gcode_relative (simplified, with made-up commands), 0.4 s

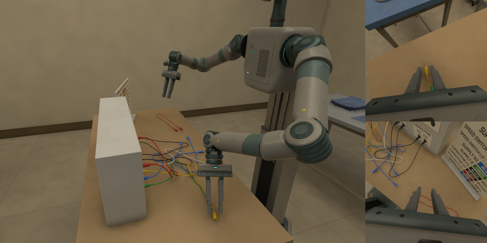R 492 -419 245, 30 17 -94, 49 -87 0, 34. L 516 378 35, 19 55 -81, 94 -33 0, 30. Base. Camera 826 902 646, -30 -87 -40, -95 32 1

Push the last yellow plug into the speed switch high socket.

T2 G91 G1 X-0.1 Y0.0 Z-9.3
